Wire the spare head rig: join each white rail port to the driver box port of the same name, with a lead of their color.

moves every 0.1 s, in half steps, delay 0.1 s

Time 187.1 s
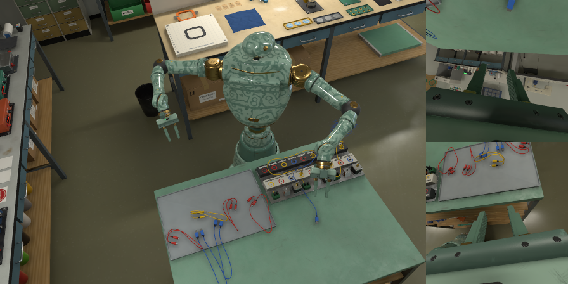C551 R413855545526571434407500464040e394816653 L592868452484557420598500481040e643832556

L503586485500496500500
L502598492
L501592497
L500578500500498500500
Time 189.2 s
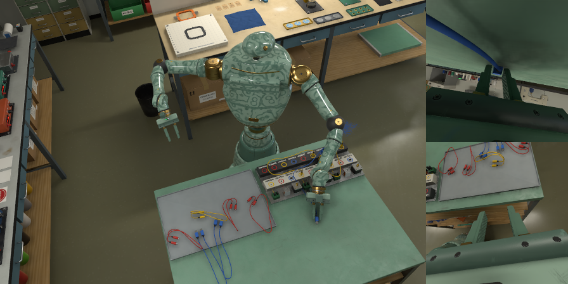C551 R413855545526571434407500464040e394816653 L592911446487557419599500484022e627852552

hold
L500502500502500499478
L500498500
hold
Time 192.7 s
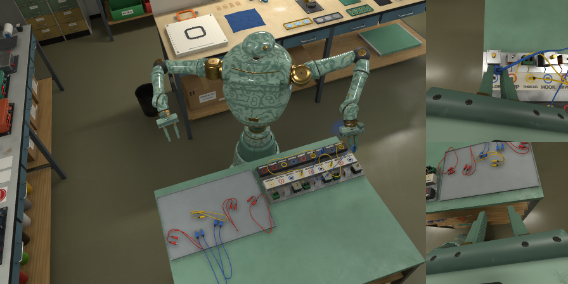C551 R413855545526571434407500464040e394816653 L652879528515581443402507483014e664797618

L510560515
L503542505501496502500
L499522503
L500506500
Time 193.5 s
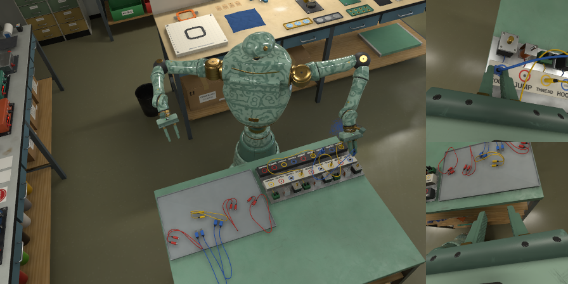C551 R413855545526571434407500464040e394817653 L655893532517582445405500470014e666804616

L483512486
L487514489
L493512495
L497510499
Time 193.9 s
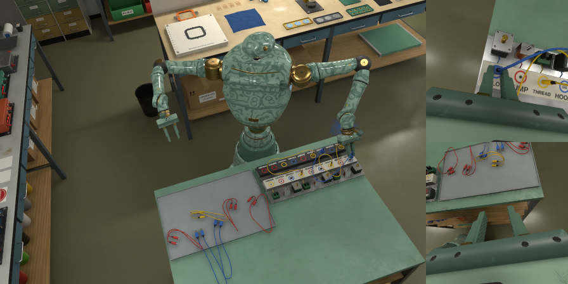C551 R413855545526571434407500464040e394817653 L652896530517582445405500470014e666806612

L498510501
L498510501
hold
hold
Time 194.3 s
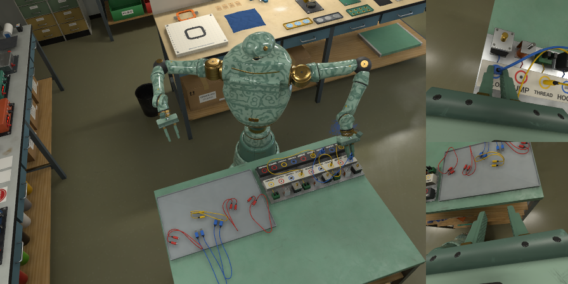C551 R413855545526571434407500464040e394816653 L652898530517581445405500470014e666808611

L501508502
L500514500503500501500
L500520500504500503500
L500522500504500503500
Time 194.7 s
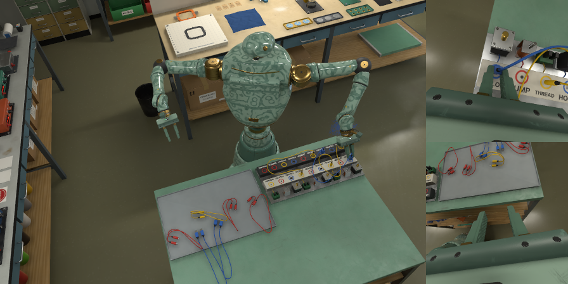C551 R413855545526571434407500464040e394816653 L652899530517582445405500470014e667808610

L500526500505500502500
L500526500
hold
hold
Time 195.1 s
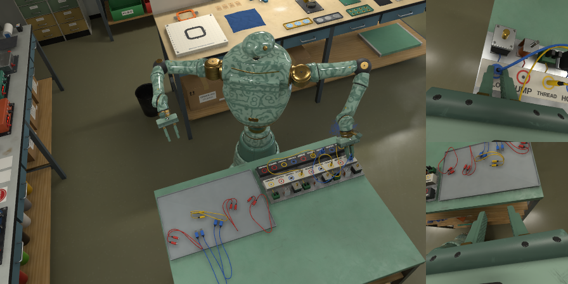C551 R413855545526571434407500464040e394816653 L652900530517582445405500470014e667809609

L501512502504500503500
L501504502501500502500
L498500501
L498496501500500500500
hold
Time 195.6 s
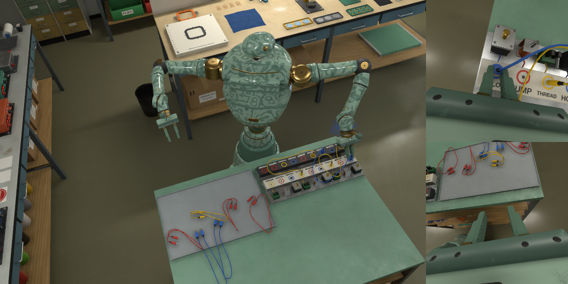C551 R413855545526571434407500464040e394817653 L652900530517582445405500470014e667808609

hold
L500498500498500501526
L500500500
hold
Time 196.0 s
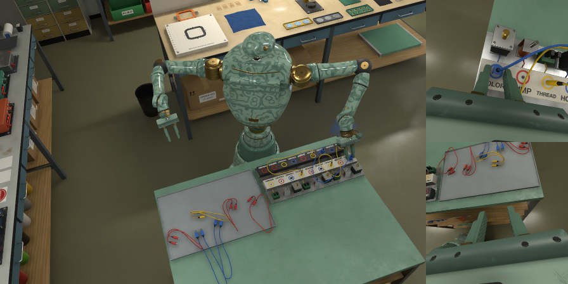C551 R413855545526571434407500464040e394817653 L652900530517582445405500470039e667808609

L501498502
L498484508
L495466516
L489444522501502497500
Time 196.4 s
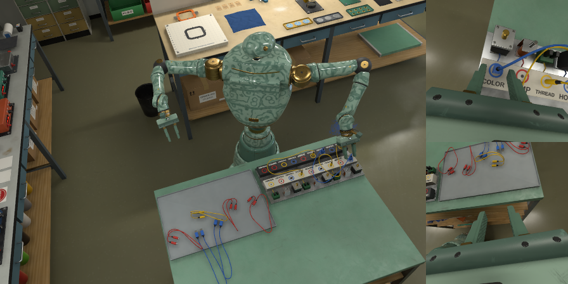C551 R413855545526571434407500464040e394817653 L651898531517582445405499470040e666808610

L482430521502508495500e492464545
L467418506501528486500
L453410489502546474500
L438418470503560464500
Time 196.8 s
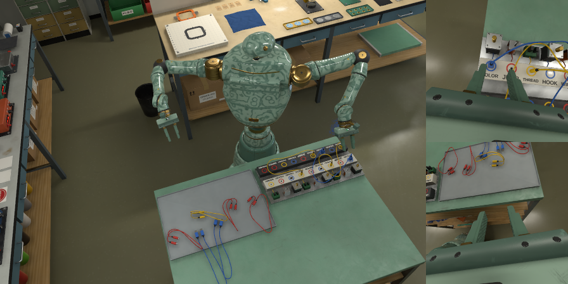C551 R413855545526571434407500464040e394817653 L646883533516581443402507483040e665800618

L425432458502568458500
L419452451501572456500
L416468450499572455500e509528436
L416480450498572454500e507544428
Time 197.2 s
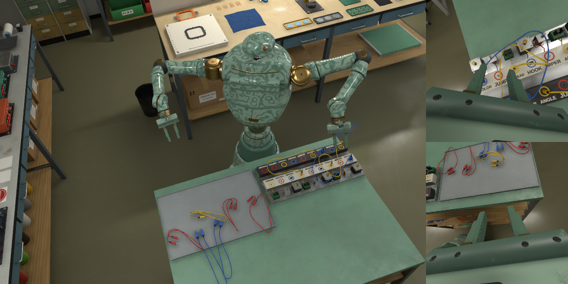C551 R413855545526571434407500464040e394817653 L631870524511578439412536530040e664796612

L420488452496570454500e505550429
L423496455495568453500
L423494453494568451500
L424498457493566449500
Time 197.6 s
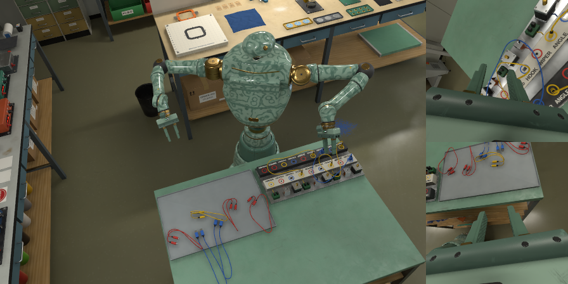C551 R413855545526571434407500464040e394816653 L614868514505574433453561564040e665806597

L424498457492566447500
L426496456490566448500
L426496456489564447500
L424496457489562447500
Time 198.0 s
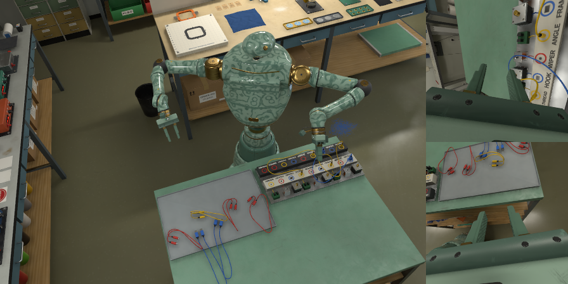C551 R413855545526571434407500464040e394816653 L598868505499570429512571570040e662820582

L422498456488564445500
L421496454486562444500
L421496454483560443500
L418496453482560441500
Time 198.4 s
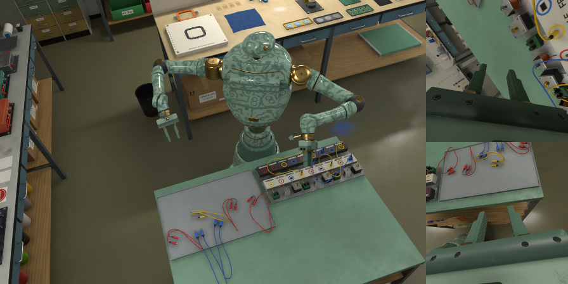C551 R413855545526571434407500464040e394816653 L582867495494566425566559547040e652833568

L412496450482560441500
L408498447482556441500
L408498447482552446500
L415498452484544454500
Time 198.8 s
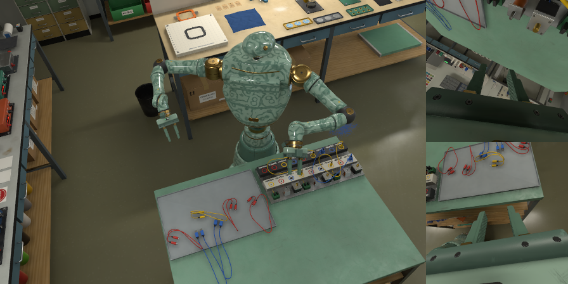C551 R413855545526571434407500464040e394816653 L563867484489561421596526507040e639840555

L428496459487534464500
L448498471491522475500
L465500480494514485500
L483500489496508493500
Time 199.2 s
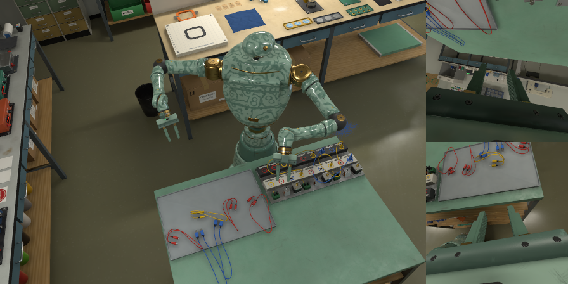C551 R413855545526571434407500464040e394816653 L550867476486558420599502485040e626841546

hold
hold
L501498502
hold
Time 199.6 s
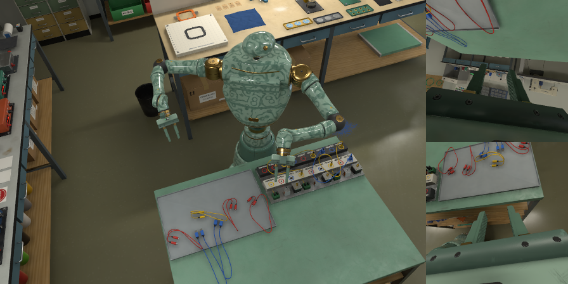C551 R413855545526571434407500464040e394816653 L548867475485557419598500482040e624841545

B501494500
B503484500
B506472501
B508461501
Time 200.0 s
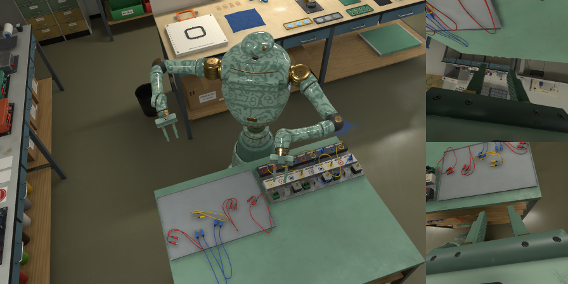C551 R410855545525571434407500464040e391816653 L545866475485557419598501482040e621841545

B510453501
B511447501
B512444501
B512443501
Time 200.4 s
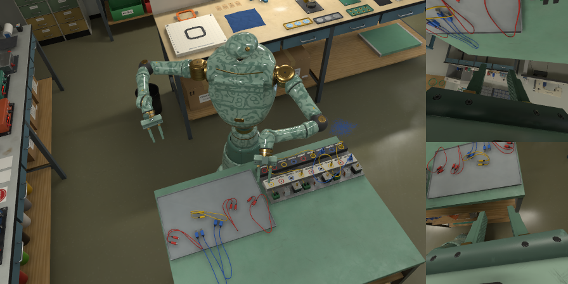C551 R389855545526571434407500464040e373816653 L524866476485557419598500482040e603841546

B511446501
B510450501
B509458500
B507468500
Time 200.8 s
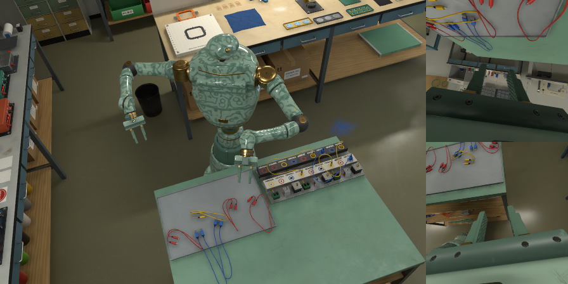C551 R366855546526571434407501463040e349816654 L502866477486557419599500483040e580841547

B505479500
B502490500
hold
hold
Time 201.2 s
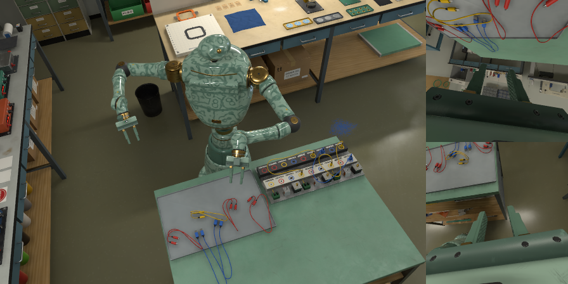C551 R358855546526571434407501463040e339816654 L494866477486557419599500483040e569841547

hold
hold
L493504488
L490512478
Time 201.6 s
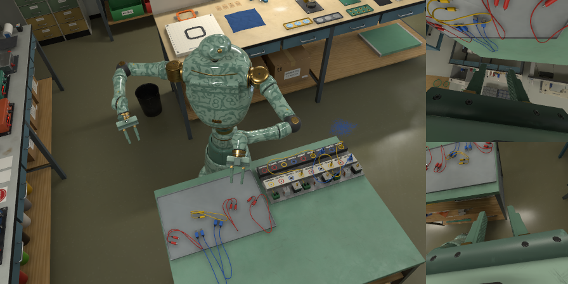C551 R358855546526571434407500463040e339816654 L494867477486557419598500483040e569841547

L489534476
L489560483
L493582490
L495594496
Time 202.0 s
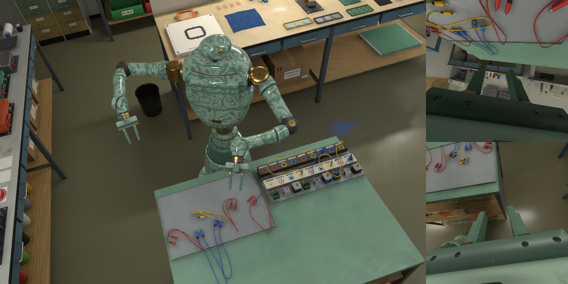C551 R358855546526571434407500463040e339816654 L492876472486557419599500483040e566844546

L499590498
L500576500500500500500
L500554500
L500538500
